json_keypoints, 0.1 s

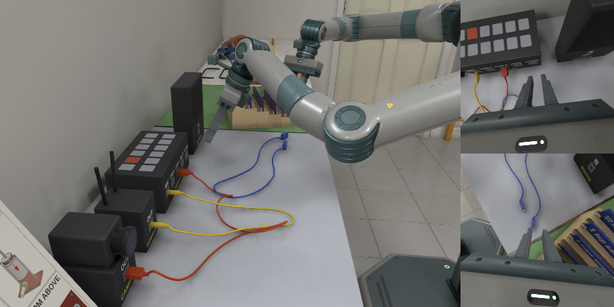R 578 -201 103, 25 32 -91, 80 -60 1, 26. L 805 85 107, 45 0 -89, 0 -100 0, 21. Base. Camera 617 1048 533, 12 -89 -44, -99 -13 0
{"right": {"points": [548.0, -239.5, 213.0, 559.8, -187.3, 103.2, 596.4, -214.6, 103.7]}, "left": {"points": [750.1, 84.8, 213.6, 804.6, 64.2, 106.7, 804.6, 105.3, 106.7]}, "base": [0.0, 0.0, 0.000]}

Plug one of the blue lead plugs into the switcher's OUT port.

{"right": {"points": [554.2, -214.9, 181.9, 559.1, -167.7, 69.4, 597.1, -192.9, 69.7]}, "left": {"points": [749.7, 84.6, 213.7, 804.2, 64.0, 106.8, 804.3, 105.1, 106.8]}}
